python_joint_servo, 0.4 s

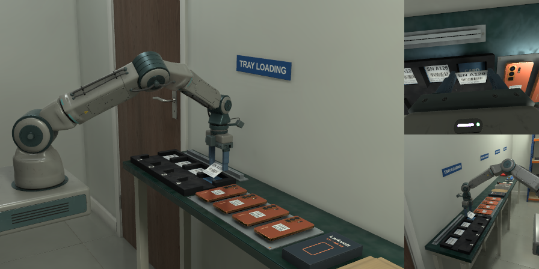R joints 29 59 42 75 139 -61 20, 681 -71 67, -1 -1 -100, -4 -100 1, 75. Torso joints 534. Base. Camera -320 -1430 618, 55 80 -25, 83 -56 0
arm.servo_j([0.510, 1.033, 0.725, 1.303, 2.428, -1.073, 0.351])
arm.gripper.move(0.075)
torso.move(0.534)
base.move(0.000, 0.000, 0.000)

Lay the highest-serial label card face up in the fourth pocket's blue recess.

arm.servo_j([0.511, 1.068, 0.713, 1.313, 2.412, -1.030, 0.356])
arm.gripper.move(0.073)
